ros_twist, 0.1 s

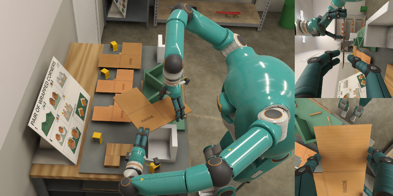R 422 40 242, -4 -1 -100, -43 90 1, 115, tips 0 -66 147, 12 66 147, -12 65 147. L 548 158 231, -35 -94 0, 0 0 -100, 18, tips 0 17 146, 12 -17 147, -12 -17 147. Base. Camera 687 930 1228, -13 -69 -71, -99 15 4

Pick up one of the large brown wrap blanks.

right_twist: {linear: {x: 0.000, y: 0.000, z: 0.000}, angular: {x: 0.00, y: 0.00, z: 0.00}}
right_gripper: {position: 0.100}
right_thumb: {thumb_x: 0.000, thumb_y: 0.000, thumb_z: 0.000}
right_index: {index_x: 0.000, index_y: 0.000, index_z: 0.000}
right_middle: {middle_x: 0.000, middle_y: 0.000, middle_z: 0.000}
left_twist: {linear: {x: -0.013, y: -0.023, z: 0.003}, angular: {x: 0.00, y: 0.00, z: 0.00}}
left_gripper: {position: 0.008}
left_thumb: {thumb_x: 0.000, thumb_y: -0.019, thumb_z: 0.000}
left_index: {index_x: 0.000, index_y: 0.017, index_z: 0.000}
left_middle: {middle_x: 0.000, middle_y: 0.017, middle_z: 0.000}
cmd_vel: {linear: {x: 0.000, y: 0.000}, angular: {z: 0.00}}
